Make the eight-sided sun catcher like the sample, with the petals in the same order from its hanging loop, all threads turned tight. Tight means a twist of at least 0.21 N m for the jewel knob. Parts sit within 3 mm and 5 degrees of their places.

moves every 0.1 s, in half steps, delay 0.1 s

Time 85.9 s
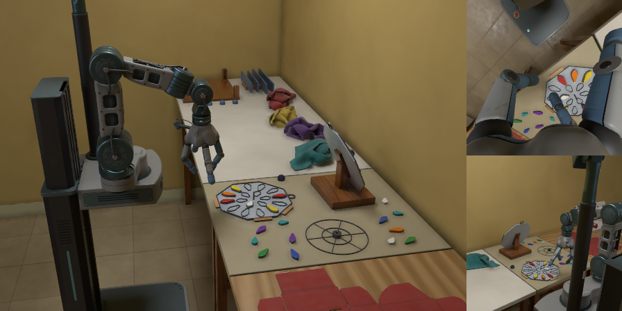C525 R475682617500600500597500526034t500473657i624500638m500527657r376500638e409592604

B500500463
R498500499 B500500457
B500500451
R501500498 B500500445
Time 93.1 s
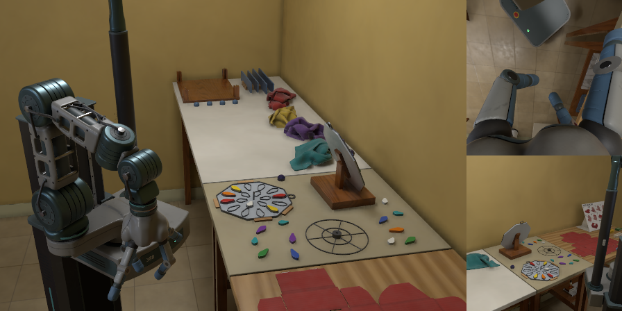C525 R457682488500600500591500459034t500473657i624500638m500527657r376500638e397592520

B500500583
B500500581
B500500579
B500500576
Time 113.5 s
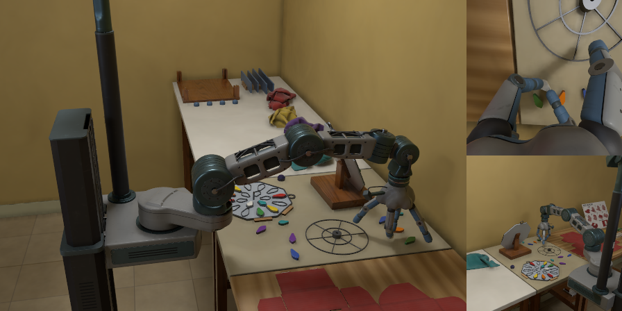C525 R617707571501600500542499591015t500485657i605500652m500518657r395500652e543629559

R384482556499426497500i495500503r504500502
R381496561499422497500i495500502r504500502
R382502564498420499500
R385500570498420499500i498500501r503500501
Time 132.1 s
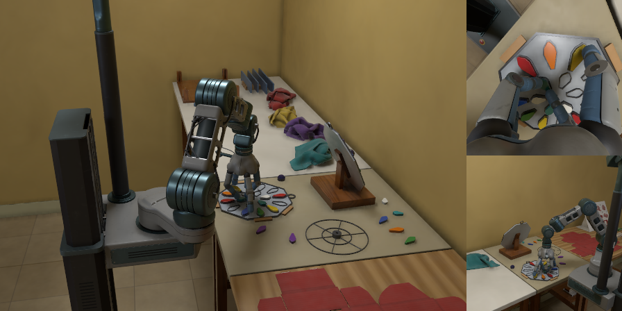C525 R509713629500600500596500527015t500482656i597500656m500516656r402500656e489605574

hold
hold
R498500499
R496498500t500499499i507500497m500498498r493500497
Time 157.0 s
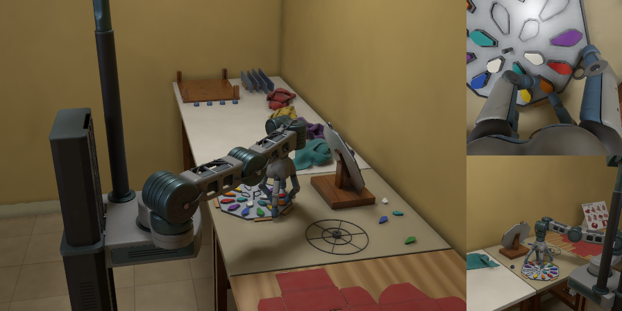C525 R540714624501600500597499477029t500477656i597500656m500524656r403500656e511658572

hold
R500500500
R500498500t500502499i506500497m500496498r494500497e489498494
R500492500t500497500i518500490m500501500r482500490
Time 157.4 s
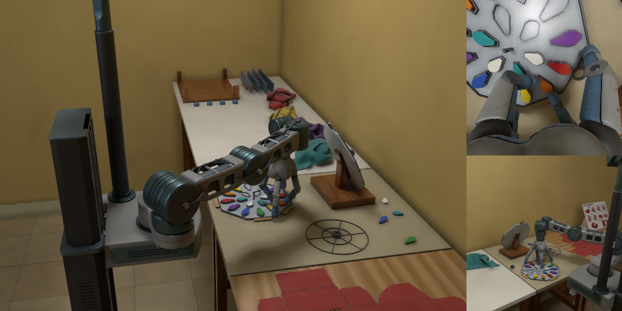C525 R540713624500600501597501477029t500477656i600500654m500525656r400500654e510657572

R501482498t500494501i519500488m500504501r483500490
R507466490500504500500i517500488m500505502r483500488
R519452478496508503500t500496501i512500490r489500491
R542458448493518505500i508500493r490500492e513444471
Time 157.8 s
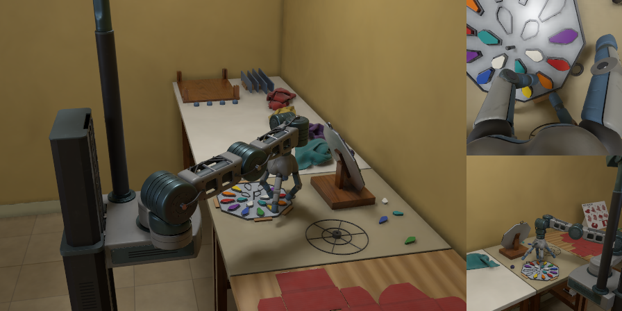C525 R543706621499600499596501473039t500471657i620500641m500529658r380500642e511650571

R563476420491528509500i505500496m500501500
R575490402491534509500
R578494401489534508500
R578500401486534509500
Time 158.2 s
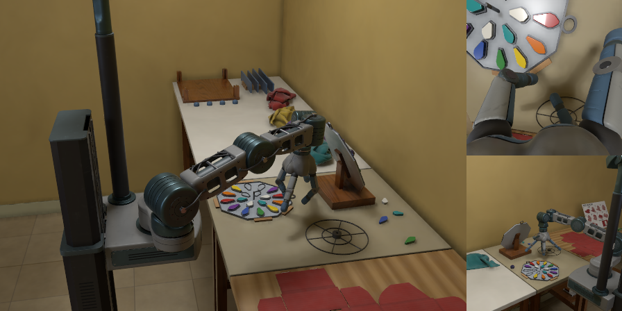C525 R558704601491599493587504451040t500471657i624500638m500529658r376500638e517642561

R580502402487536507500
R580500402486534506500
R581500405484532505500
R593500425486528504500
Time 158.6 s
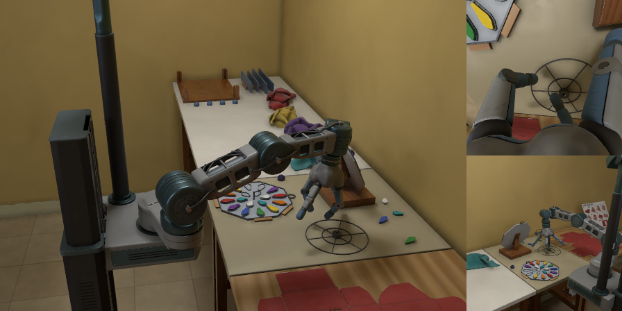C525 R572704583484598487574503433040t500471657i624500638m500529658r375500638e528639554

R606500450490522501500e585510507
R614500486494512499500e589520532
R614504516
R592508531
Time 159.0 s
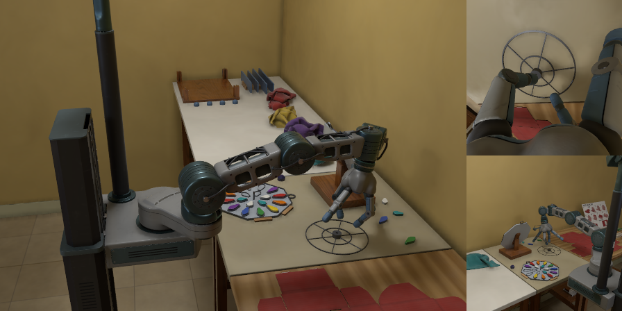C525 R595704577480597485566502425040t500471657i624500638m500529658r375500638e546642559

R569506532497498496500
R539504521
R518502509
R505500503
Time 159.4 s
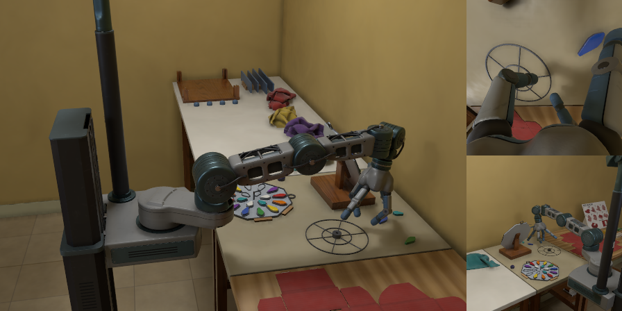C525 R604705582481597484566501425040t500471657i624500638m500529658r376500638e552647568

hold
hold
hold
R486512488
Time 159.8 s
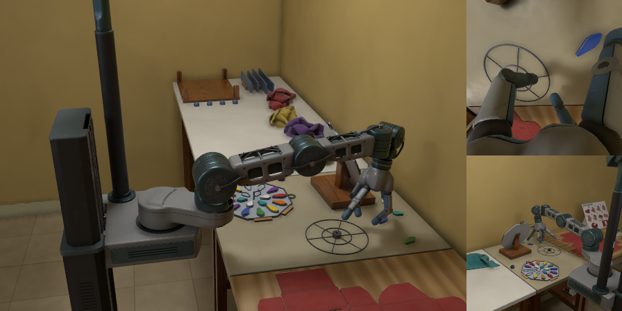C525 R604705582482597484567500425040t500471657i624500638m500529658r376500638e552647568

R473526479
R476536478
R484536487
R490524490
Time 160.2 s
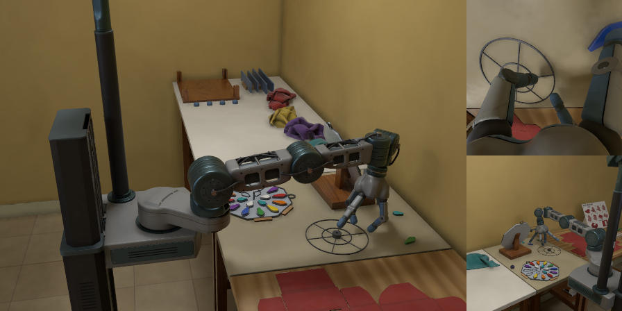C525 R600712578482597483567500426040t500471657i624500638m500529658r376500638e549651562

R487508477i501500499
R484504462i499500501
R482502457i498500502
R483502459i497500503
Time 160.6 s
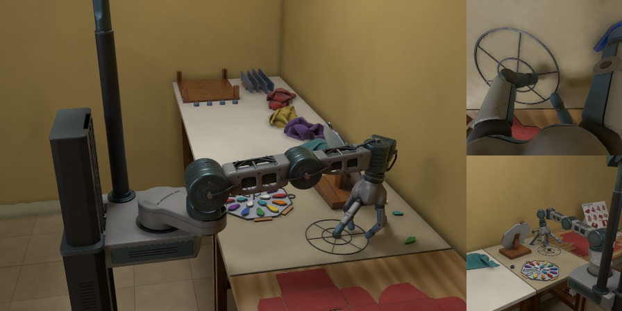C525 R597713572483597484567500426040t500471657i627500635m500529658r376500638e547652556

R486502467i496500503
R492502482i496500503
hold
hold
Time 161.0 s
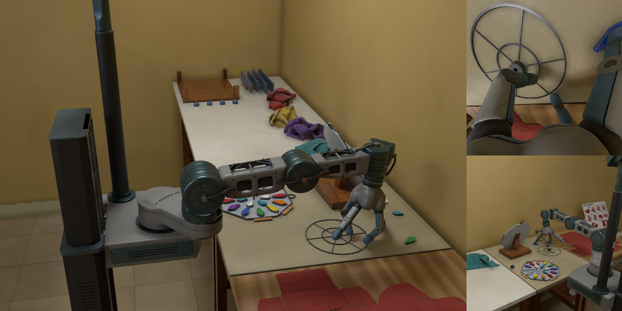C525 R595713568483597484567500426040t500471657i625500636m500529658r376500638e545652552

Ri493500506
hold
R500498500t500495500i494500506m500505500
R500490500
R498482499
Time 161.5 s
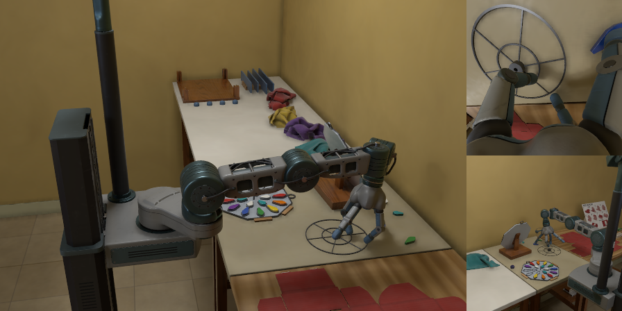C525 R595711568482597484567500425048t500466657i621500641m500533658r376500638e545651552

R498476499i499500501
R508470506499508497500i503500497
R522468519500522491500i504500496
R539474532501544485500
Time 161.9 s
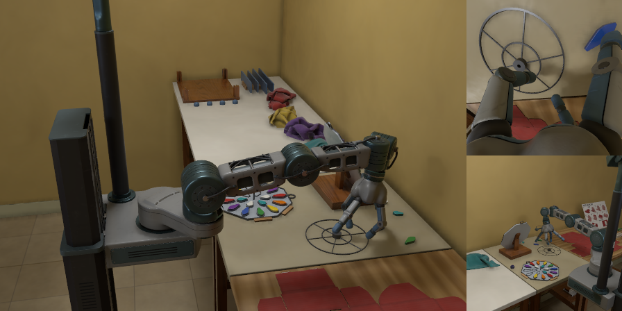C525 R597706569483597485561498421050t500466657i622500640m500534658r376500638e545646554

R558484545504564480500
R569496553507578474500
R573504558509582475500
R564514550510570478500
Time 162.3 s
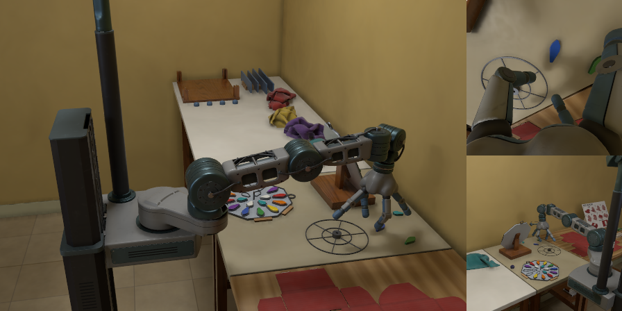C525 R612705581495600497507497400050t500466657i624500638m500534658r376500638e549647560

R545528535508550486500
R526530519505528491500
R511518508503512495500
hold
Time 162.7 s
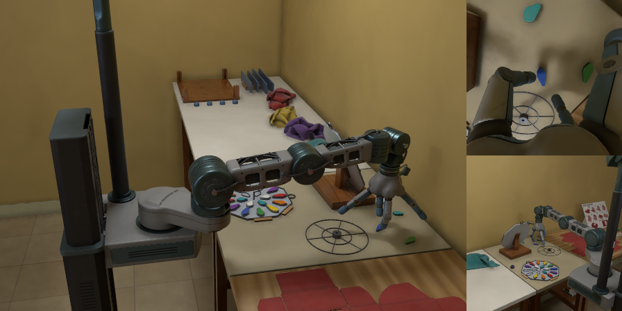C525 R617709585499600500489500401050t500466657i624500638m500534658r376500638e550652563

hold
hold
R500500500500480500500
R500500500500456500500
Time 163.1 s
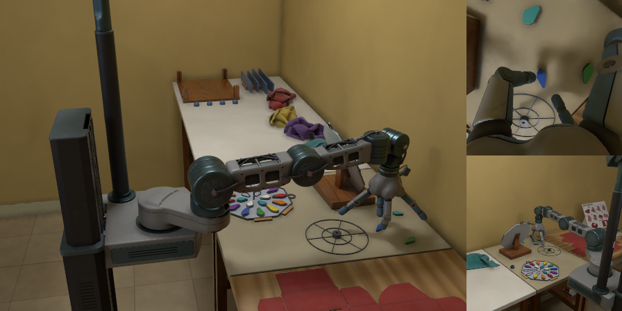C525 R617709585500600500498500400050t500466657i624500638m500534658r376500638e550653563

R500500500500434500500
R501500503500420500500
R501500503500414500500
R501500503500412500500
